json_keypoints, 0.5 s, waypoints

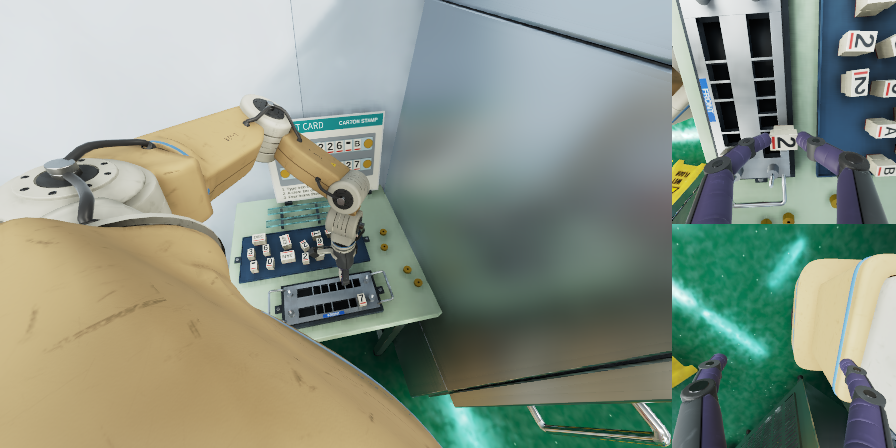R -3 -304 597, 0 0 -100, 0 100 0, 126, tips 0 -74 146, 0 74 147. L 312 257 915, 0 0 -100, 60 80 0, 27, tips 0 22 145, 0 -22 146. Base. Head 43 50. Camera 69 53 1524, 46 44 -77, 68 -73 0
{"right": {"points": [-2.7, -303.4, 716.5, -2.9, -376.7, 596.7, -3.0, -230.6, 596.4], "thumb": [0.0, -74.5, 146.1], "index": [0.0, 73.7, 146.7]}, "left": {"points": [312.4, 257.2, 1035.2, 326.4, 276.1, 915.3, 298.4, 238.8, 915.2], "thumb": [0.0, 21.6, 145.1], "index": [0.0, -21.6, 145.9]}, "base": [0.0, 0.0, 0.000], "head": [0.754, 0.880]}

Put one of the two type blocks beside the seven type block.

{"right": {"points": [-2.7, -304.0, 716.2, -3.0, -377.3, 596.3, -3.0, -231.2, 596.1], "thumb": [0.0, -74.4, 146.1], "index": [0.0, 73.6, 146.8]}, "left": {"points": [278.6, 183.7, 1032.9, 287.7, 196.7, 913.0, 269.2, 171.0, 912.9], "thumb": [0.0, 10.2, 141.2], "index": [0.0, -3.7, 139.4]}, "base": [0.1, 0.1, 0.000]}
